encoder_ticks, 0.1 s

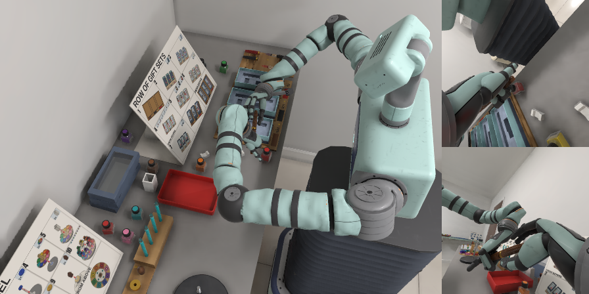R joints 45 77 -68 113 -140 -49 -98, 397 -133 171, -11 91 -40, 53 40 75, 40, tips 13 13 105, 20 65 105, 5 66 105. L joints 83 25 -72 89 128 -89 -71, 405 -67 93, 29 -21 -93, 94 22 24, 0, tips 54 -81 67, 20 -39 47, 4 -38 45. Torso joints 238. Base. Camera 277 723 1142, 16 -59 -79, -97 -26 0
2562,2923,1279,3332,456,1493,934,40,13,13,105,20,65,105,5,66,105,2989,2331,1231,3063,3500,1030,1242,0,54,-81,67,20,-39,47,4,-38,45,238,0,0,2048

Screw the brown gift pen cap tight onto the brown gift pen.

2587,2851,1295,3216,380,1277,910,39,13,13,105,20,65,106,5,65,105,2988,2330,1232,3059,3506,1028,1239,0,54,-81,67,20,-41,46,4,-40,43,238,0,0,2048
